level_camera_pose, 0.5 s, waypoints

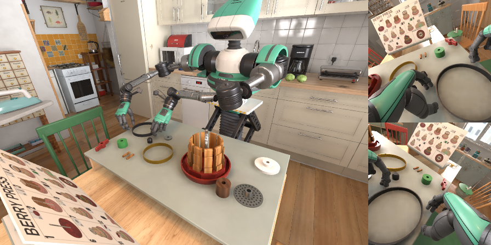R -323 460 881, 24 97 -8, -33 0 -95, 39, tips 15 20 124, 24 74 126, 6 74 125, -10 40 66, -21 39 60. L -158 465 818, -23 97 11, 39 -1 92, 40, tips 15 -19 124, 23 -74 125, 6 -75 125, -10 -40 66, -21 -39 60. Base. Camera 595, -1 45 89, 100 3 0
R419615470524597492467500405039t500500500i500500500m500500500r500500500l500500500 L460616454477597511539499592040t500500500i500500500m500500500r500500500l500500500 B500500500

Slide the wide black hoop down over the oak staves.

R422617470524597492467500406039 L458618456476597511539499592040m500501500
